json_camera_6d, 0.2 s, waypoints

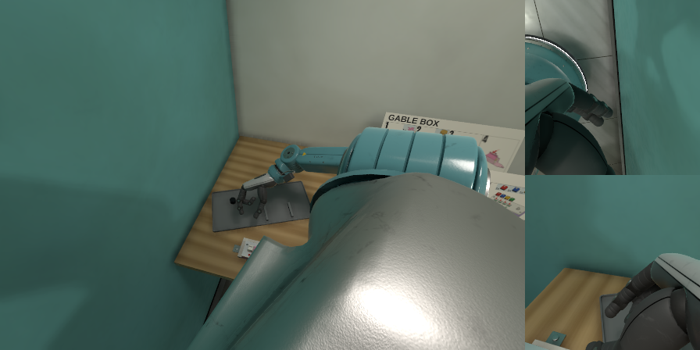R -43 119 713, -20 97 11, -96 -22 19, 19, tips 15 23 124, 15 70 125, 7 44 75. L -285 617 408, -38 -51 77, -12 -80 -58, 96, tips 15 12 123, 21 -106 124, 4 -106 125. Base. Head -58 48. Camera 695, 0 -67 -74
{"right": {"position": [-0.043, 0.119, 0.713], "rotation": [-0.209, 0.071, -0.975, -0.958, -0.217, 0.189], "gripper": 0.019, "thumb": [0.015, 0.023, 0.124], "index": [0.015, 0.070, 0.125], "middle": [0.007, 0.044, 0.075]}, "left": {"position": [-0.285, 0.617, 0.408], "rotation": [-0.918, 0.310, -0.247, -0.115, -0.805, -0.582], "gripper": 0.096, "thumb": [0.015, 0.012, 0.123], "index": [0.021, -0.106, 0.124], "middle": [0.004, -0.106, 0.125]}, "base": [0.000, 0.000, 0.000], "head": [-1.012, 0.836]}

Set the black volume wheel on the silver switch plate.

{"right": {"position": [-0.049, 0.109, 0.728], "rotation": [-0.405, -0.009, -0.914, -0.827, -0.423, 0.370], "gripper": 0.019, "thumb": [0.015, 0.023, 0.124], "index": [0.015, 0.070, 0.125], "middle": [0.007, 0.044, 0.074]}, "left": {"position": [-0.285, 0.617, 0.408], "rotation": [-0.918, 0.310, -0.247, -0.115, -0.805, -0.582], "gripper": 0.096, "thumb": [0.015, 0.012, 0.123], "index": [0.021, -0.106, 0.124], "middle": [0.004, -0.106, 0.125]}, "base": [0.000, 0.000, 0.000], "head": [-1.009, 0.836]}
